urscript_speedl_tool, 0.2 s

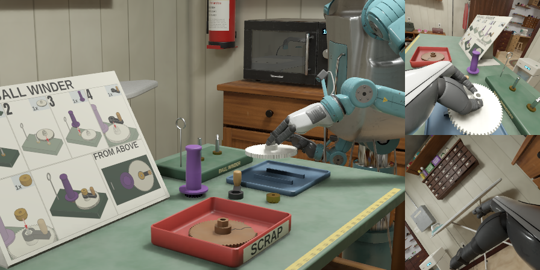R 293 525 2185, -87 -5 -50, -46 -29 84, 96, tips 15 -12 123, 21 106 124, 4 106 125. L 167 324 1378, -62 65 45, 59 0 81, 6, tips 15 -32 124, 15 -61 125, 7 -43 69. Base. Camera 1270, 0 22 98, 100 0 0

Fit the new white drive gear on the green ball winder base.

speedl(in_tool([0.000, 0.000, 0.000, 0.00, 0.00, 0.00]), a=5) # right
rq_move(0) # right
set_thumb([0.000, 0.000, 0.000]) # right
set_index([0.000, 0.000, 0.000]) # right
set_middle([0.000, 0.000, 0.000]) # right
speedl(in_tool([0.228, -0.053, 0.118, 0.00, 0.00, 0.00]), a=5) # left
rq_move(255) # left
set_thumb([0.004, -0.015, -0.007]) # left
set_index([0.000, 0.017, -0.006]) # left
set_middle([0.000, -0.001, -0.013]) # left
set_base([0.000, 0.000, 0.00])
